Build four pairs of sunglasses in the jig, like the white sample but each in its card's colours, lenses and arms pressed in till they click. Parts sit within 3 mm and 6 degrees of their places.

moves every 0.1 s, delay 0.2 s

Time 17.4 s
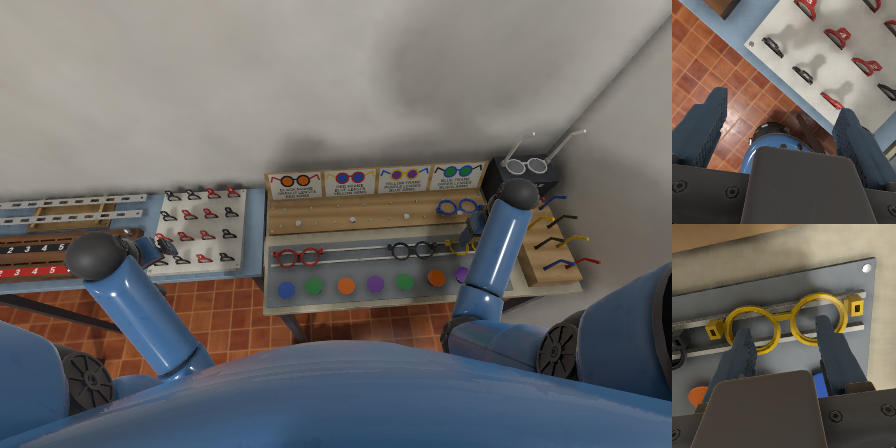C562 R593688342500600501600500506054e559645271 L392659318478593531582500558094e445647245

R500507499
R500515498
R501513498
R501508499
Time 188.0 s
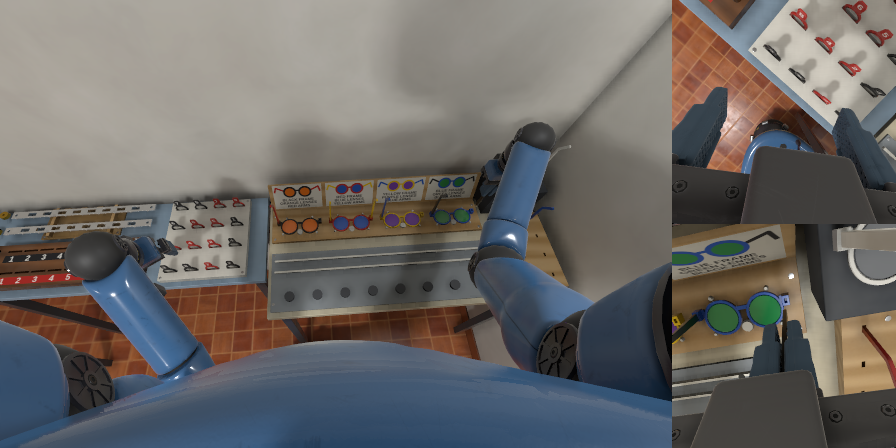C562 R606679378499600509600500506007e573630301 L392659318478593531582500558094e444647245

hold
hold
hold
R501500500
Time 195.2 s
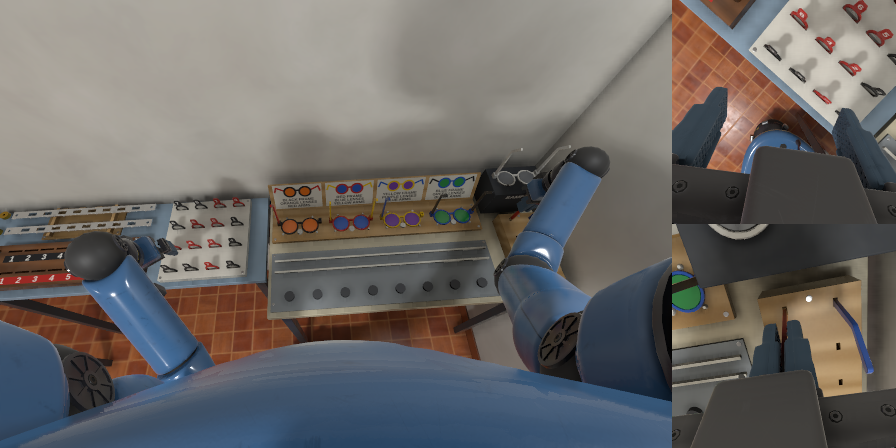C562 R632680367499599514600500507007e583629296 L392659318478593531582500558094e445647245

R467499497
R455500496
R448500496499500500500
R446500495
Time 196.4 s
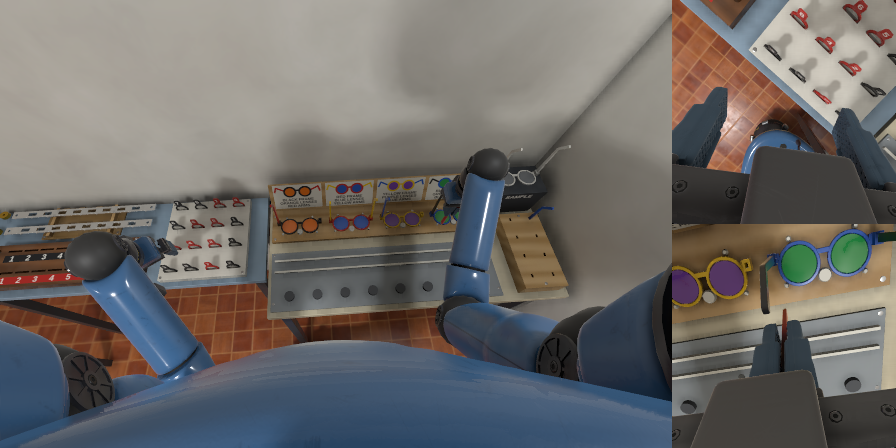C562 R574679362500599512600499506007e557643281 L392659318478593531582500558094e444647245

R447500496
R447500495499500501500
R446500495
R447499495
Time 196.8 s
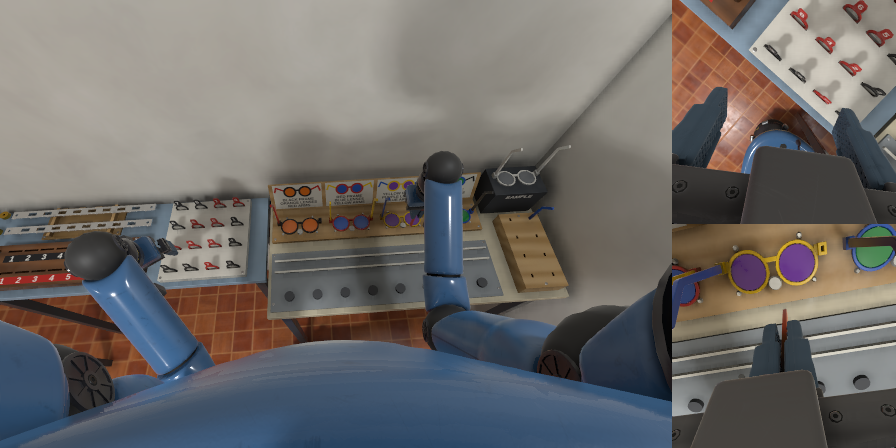C562 R550679360500599512600499506007e551644277 L392659318478593531582500558094e444647245

R447499495
R447500495
R447500496
R447499496499500501500
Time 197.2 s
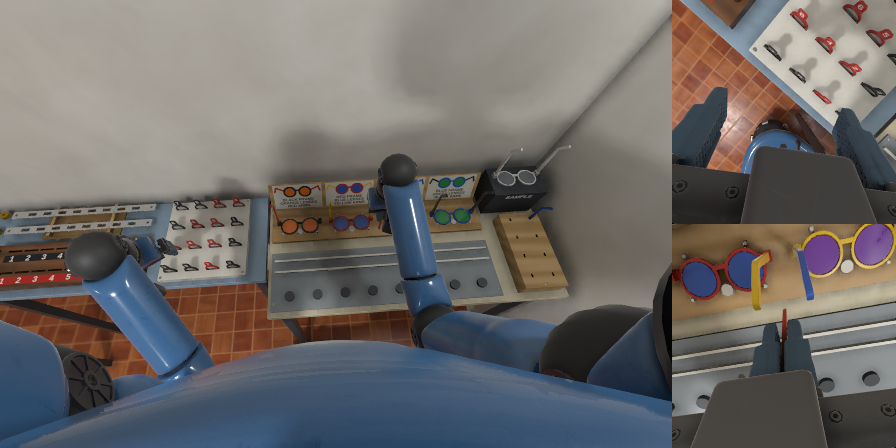C562 R527679358500599511600499506007e545644277 L392659318478593531582500558094e445647245

R447499496
R447500495
R451500498
R459499504
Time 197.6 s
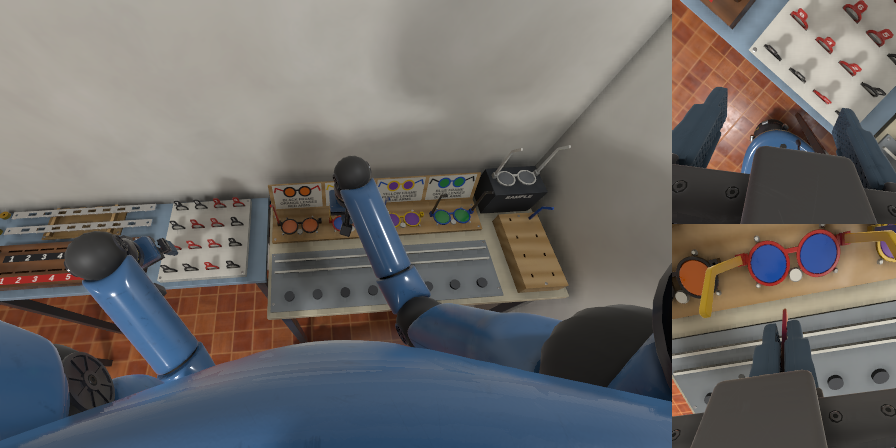C562 R503679356500599510600500506007e538642280 L392659318478593531582500558094e445647245

R471499515
R485500528499500500500
R493500533
R497499528
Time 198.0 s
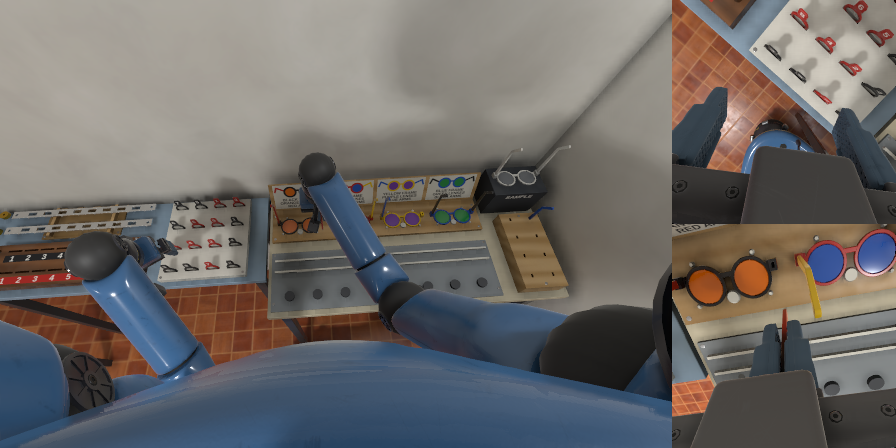C562 R487679360500600510600500506007e530638287 L392659318478593531582500558094e445647245

R499499518
R500499507
hold
hold
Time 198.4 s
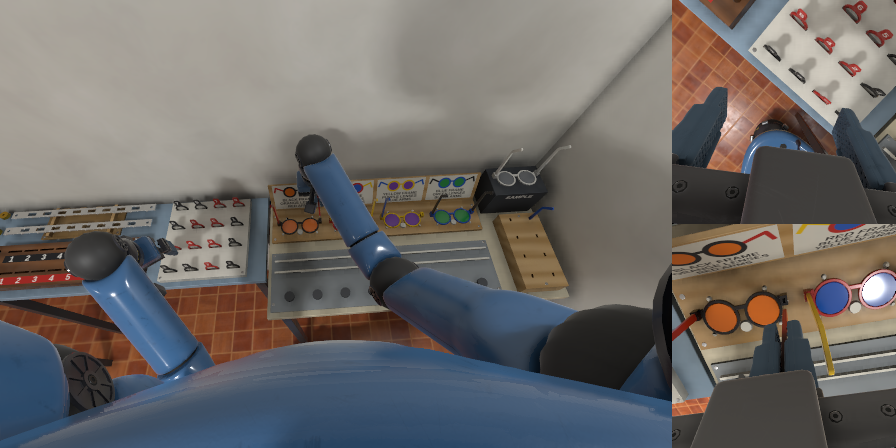C562 R486679370500600509600500506007e525632296 L392659318478593531582500558094e445647244

hold
hold
R500508502
R500516502
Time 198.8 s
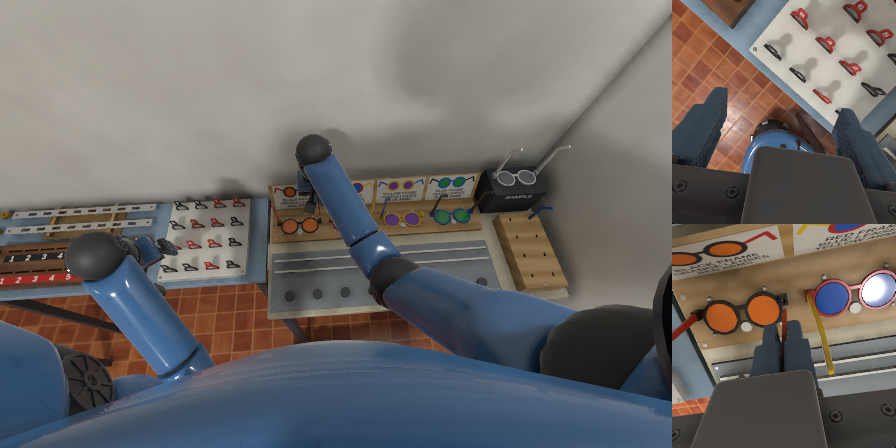C562 R486679371500600509600500506007e525632297 L392659318478593531582500558094e445647245

R500516501
R500512500
R500507500
hold
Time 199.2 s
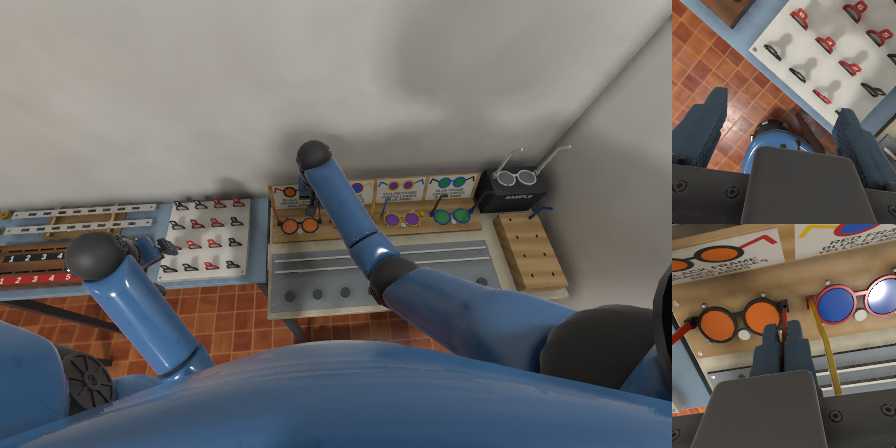C562 R486685371500600509600500506007e526632297 L392659318478593531582500558094e445647245

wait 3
R500501499
R500504499
R500506500
hold
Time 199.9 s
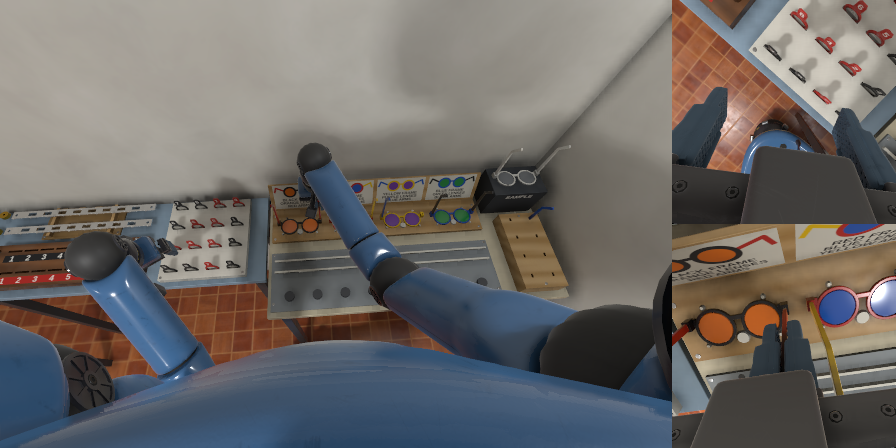C562 R486686371500600509600500506007e526632296 L392659318478593531582500558094e445647245

hold
hold
hold
hold
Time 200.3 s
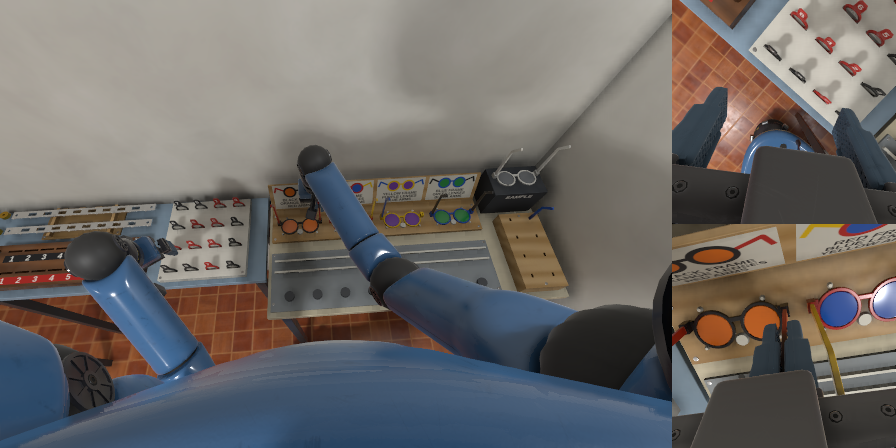C562 R486687371500600509600500506007e526632296 L392659318478593531582500558094e445647245

R500504499
R500507499
R500508499
R500509499
R500510499
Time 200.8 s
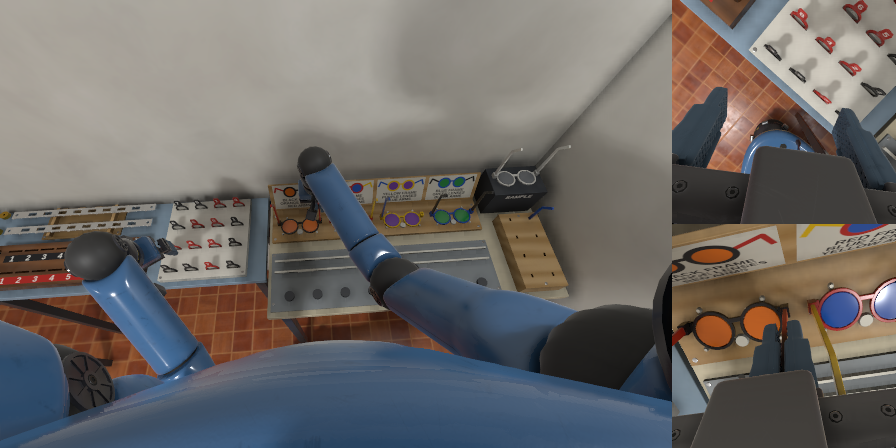C562 R486688371500600510600500506007e526633297 L392659318478593531582500558094e444647245

hold
hold
R501505500
R501501500499500500510
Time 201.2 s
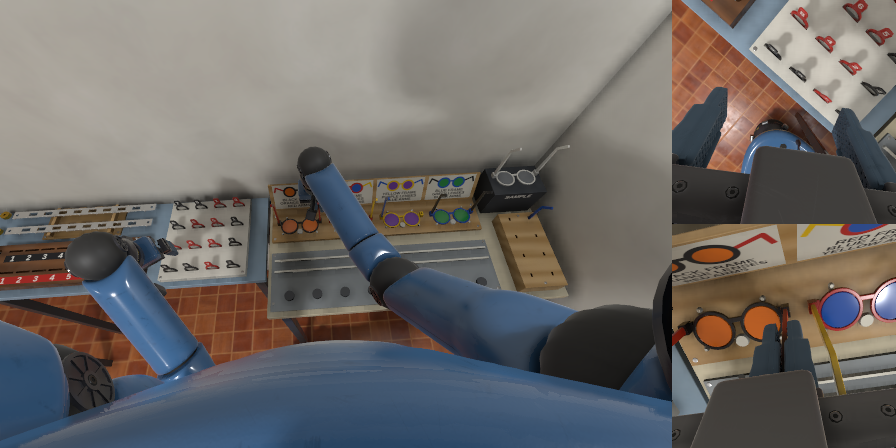C561 R485688372499600510600500506007e525632297 L392659318478593531582500558094e444647246

R500500500499500500507
hold
hold
R500499498
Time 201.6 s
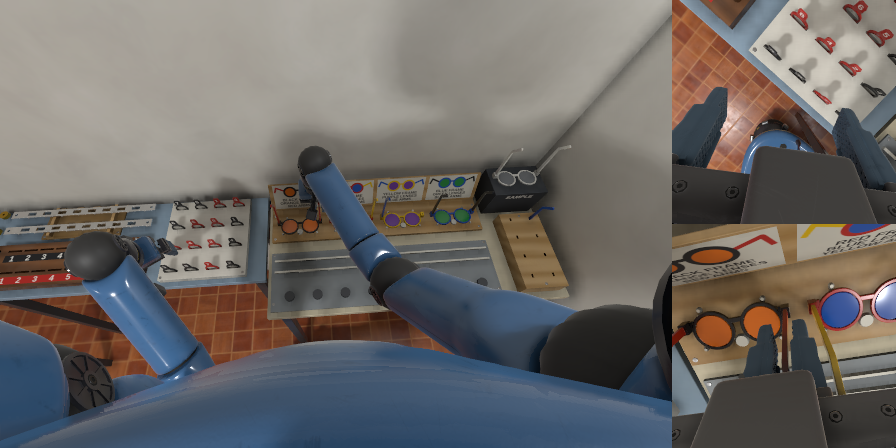C562 R486688371499600509600500506017e526632296 L392659318478593531582500558094e445647245

R501499489
R502500479501500500500
R504500468
R509500463500500500515
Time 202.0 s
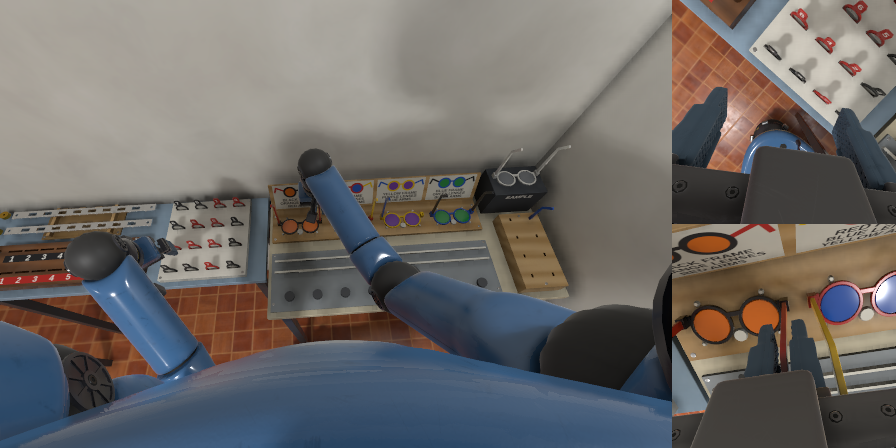C562 R486688368499600509600500506014e526633295 L392659318478593531582500558094e445647245

R520500470
R532500483500500500500
R544501493
R551502498500500500500
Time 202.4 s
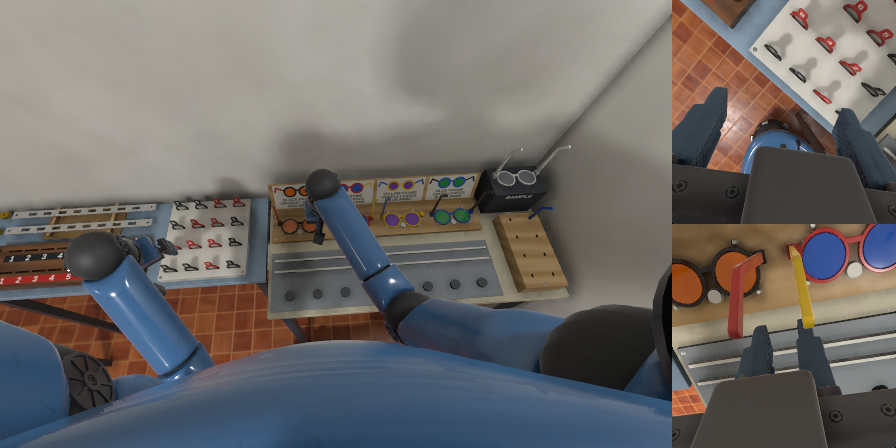C562 R494688354499599510600500506029e535642280 L392659318478593531582500558094e445647245

R554502499
R555501499
R555501499
R554501499501500499500
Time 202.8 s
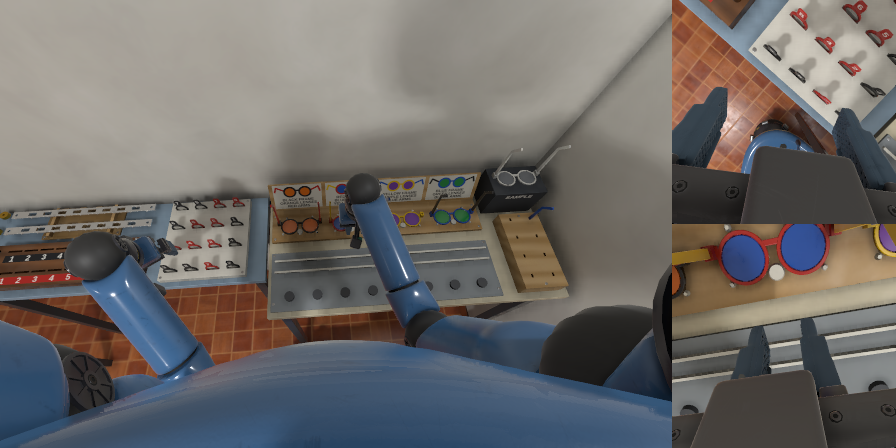C562 R515689353499599510600501506029e542644274 L392659318478593531582500558094e444647245

R554501500
R555502500
R555502500
R555501499
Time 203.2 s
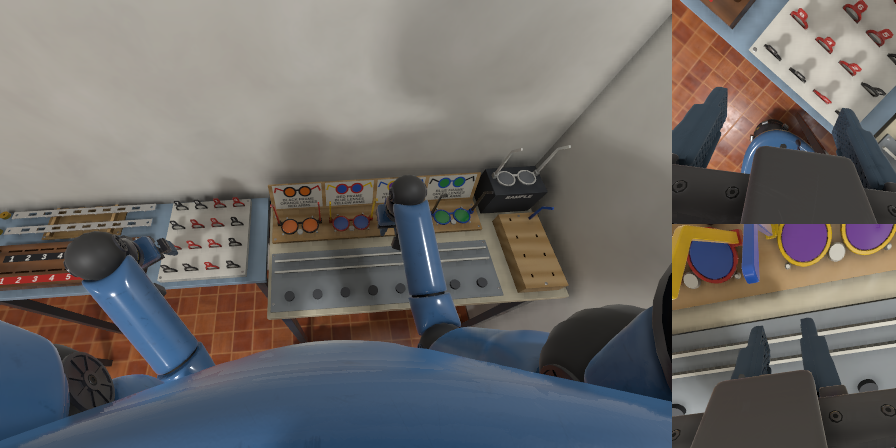C562 R539689353499599511600500507029e548646269 L392659318478593531582500558094e445647245

R555501500
R555501500
R554501500
R555501500501500499500
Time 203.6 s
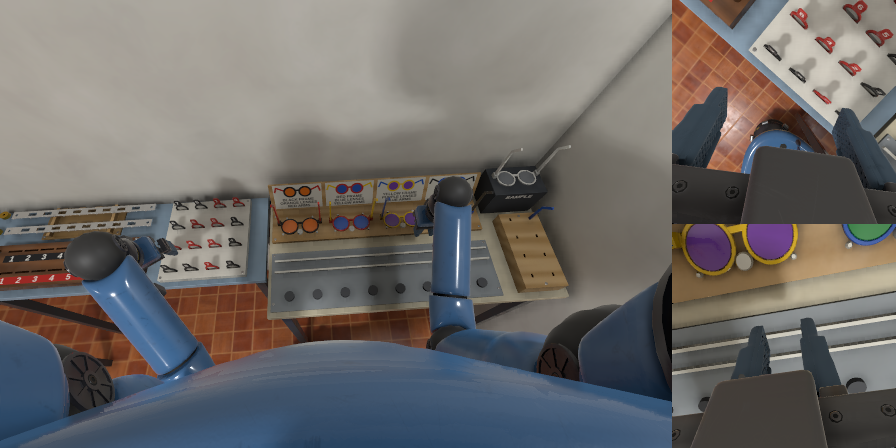C562 R563690352499599511600501507029e552646267 L392659318478593531582500558094e445647245

R555501500
R555501500
R555501500
R555501500
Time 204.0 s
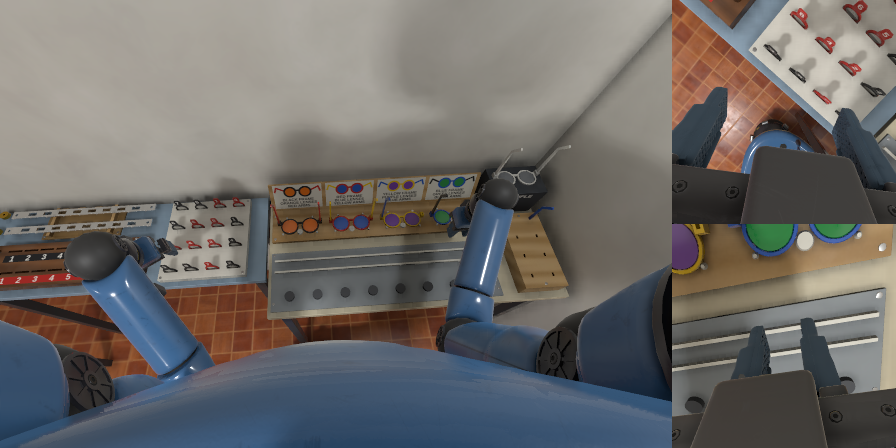C562 R587691351499599512600500507029e557645271 L392659318478593531582500558094e445647245

R555501500
R555500500501500500500
R555500501
R555500501
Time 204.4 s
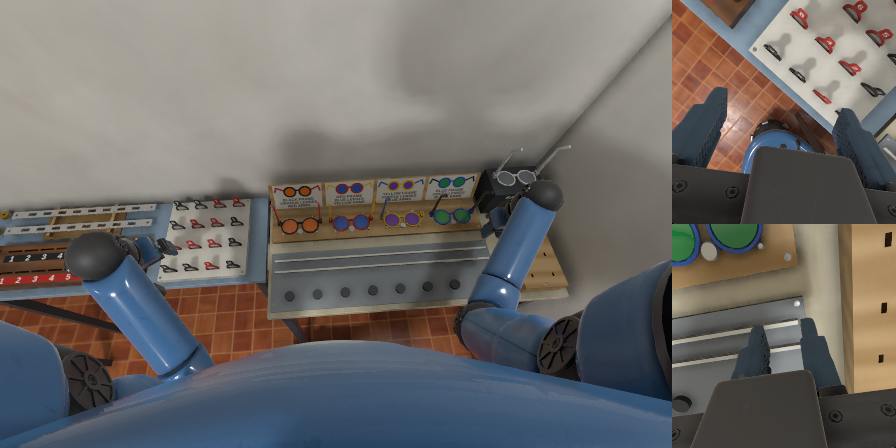C562 R612691351499599512600500507029e566642277 L392659318478593531582500558094e445647245

R554500501
R552499503
R543499507
R532499513
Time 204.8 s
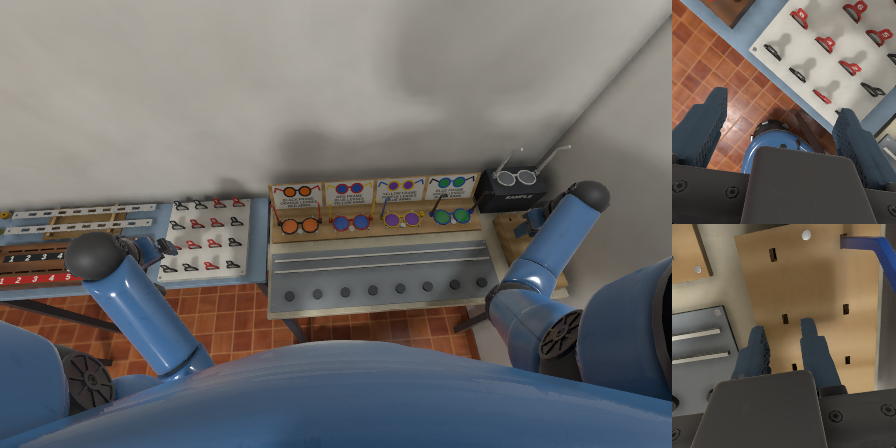C562 R636692351498599513600501507029e579636285 L392659318478593531582500558094e444647245

R517499525
R505499534501500499500
R498499533
R497499525
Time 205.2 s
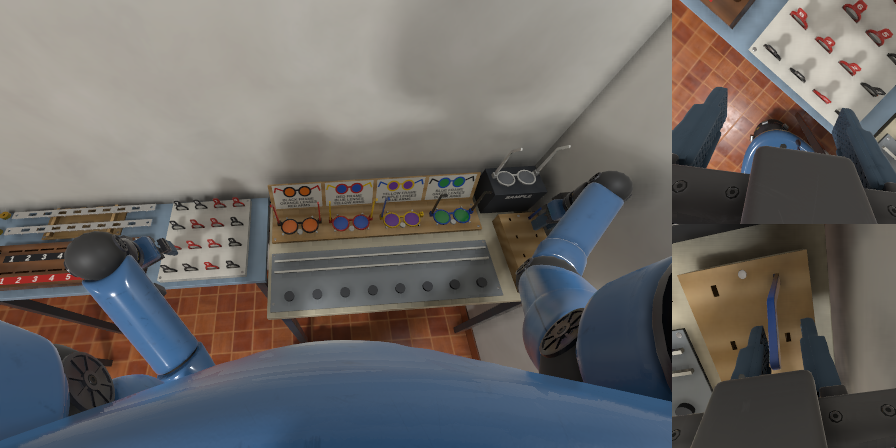C562 R647691359498599513600501507029e591626294 L392659318478593531582500558094e444647245

R498499513
R500499503
hold
R500499500
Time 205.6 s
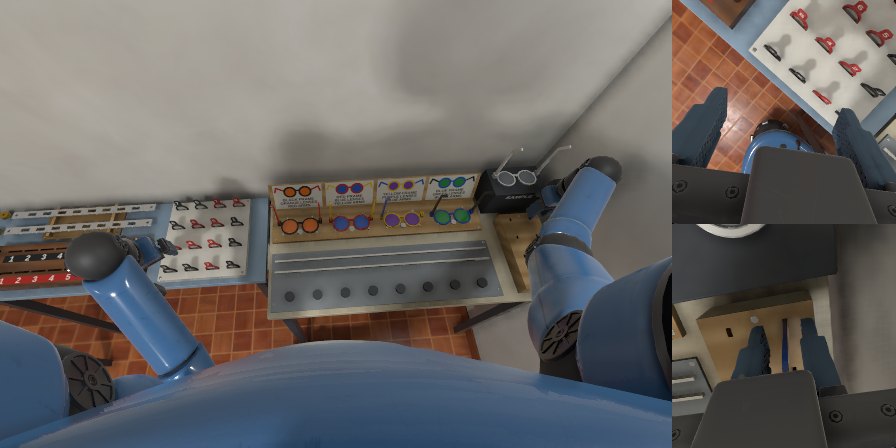C562 R647691368499599513600500507029e594619302 L392659318478593531582500558094e445647245

R500500500500500500470
hold
hold
hold
